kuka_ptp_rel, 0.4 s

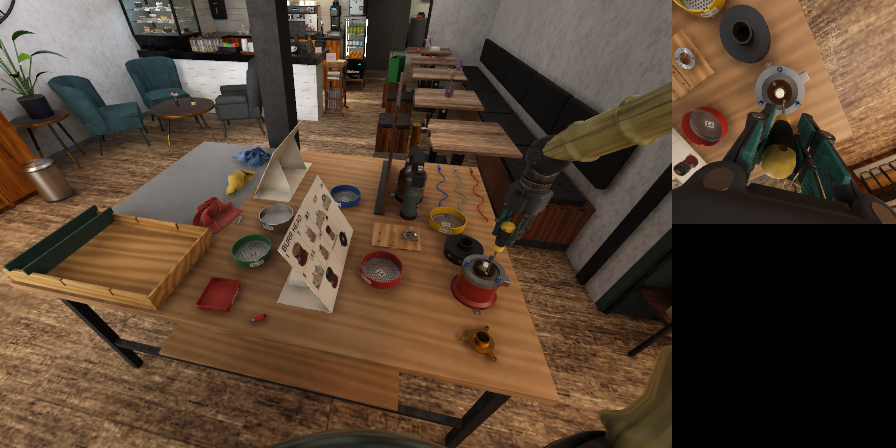R joints 164 42 -24 109 -44 -44 -111, 559 -644 303, 1 0 -100, -96 -28 -1, 31. Torso joints 760. Base. Head -16 40. Camera 132 -27 818, 74 -21 -64, -27 -96 0

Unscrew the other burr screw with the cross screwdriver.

PTP_REL {A1 -5.82, A2 -8.95, A3 -4.71, A4 -0.15, A5 17.45, A6 5.72, A7 34.81}
GRIP(0.3)
